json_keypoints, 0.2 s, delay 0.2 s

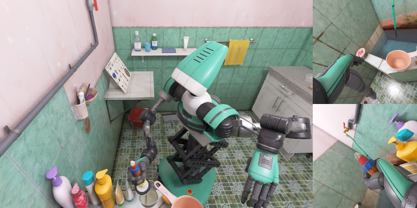R 541 279 1039, 15 97 17, 99 -16 4, 0, tips 19 54 112, 21 45 94, 5 35 72, -9 29 67, -19 29 68. L 242 484 1130, 0 1 -100, -81 -58 0, 96, tips 15 12 123, 21 -106 124, 4 -106 125, -13 -107 122, -28 -104 102. Base. Camera 637 588 1660, -37 -72 -59, -89 46 1
{"right": {"points": [523.5, 161.7, 1019.5, 531.5, 280.3, 1039.0, 551.2, 277.1, 1039.8], "thumb": [19.3, 54.4, 112.4], "index": [21.2, 45.4, 93.8], "middle": [5.5, 35.3, 72.2], "ring": [-8.9, 29.4, 66.8], "little": [-19.0, 28.9, 68.3]}, "left": {"points": [242.3, 483.4, 1250.4, 195.0, 450.4, 1130.3, 289.4, 517.8, 1130.6], "thumb": [15.1, 12.0, 123.1], "index": [21.1, -105.7, 124.2], "middle": [4.0, -106.2, 125.3], "ring": [-12.5, -106.9, 121.5], "little": [-28.1, -104.4, 102.2]}, "base": [0.0, 0.0, 0.000]}

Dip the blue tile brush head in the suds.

{"right": {"points": [512.8, 166.7, 953.5, 520.7, 285.3, 972.8, 540.4, 282.1, 973.6], "thumb": [25.6, 82.9, 90.1], "index": [20.5, 32.4, 86.0], "middle": [6.2, 34.8, 63.0], "ring": [-8.7, 31.3, 63.9], "little": [-17.2, 29.4, 66.5]}, "left": {"points": [242.3, 483.5, 1250.1, 195.0, 450.5, 1130.0, 289.4, 517.9, 1130.3]}, "base": [0.1, 0.1, 0.000]}
